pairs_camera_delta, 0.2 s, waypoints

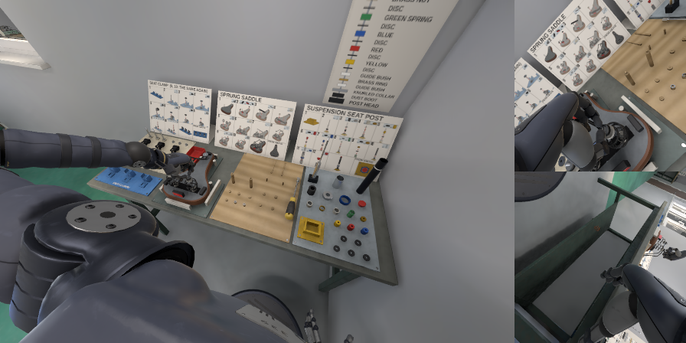R 233 501 552, 52 -41 75, -86 -21 47, 96, tips 15 -12 123, 21 106 124, 4 106 125, -13 107 122, -28 104 102. L -276 19 682, 0 66 75, -49 65 -58, 0, tips 17 -35 106, 19 -56 108, 6 -44 64, -10 -41 58, -21 -41 52. Head 32 49. Camera 1448, 0 -66 -75

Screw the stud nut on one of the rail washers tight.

R: position x=+0 y=+0 z=+0 thumb thumb_x=+0 thumb_y=+0 thumb_z=+0 ring ring_x=+0 ring_y=+0 ring_z=+0 | L: position x=+0 y=+1 z=+0 rotation rx=+0.0 ry=+4.0 rz=+4.5 grip=+1 thumb thumb_x=+1 thumb_y=-9 thumb_z=-4 index index_x=+1 index_y=+8 index_z=-4 middle middle_x=+0 middle_y=+0 middle_z=-2 ring ring_x=-1 ring_y=-1 ring_z=-2 little little_x=+0 little_y=-1 little_z=-2
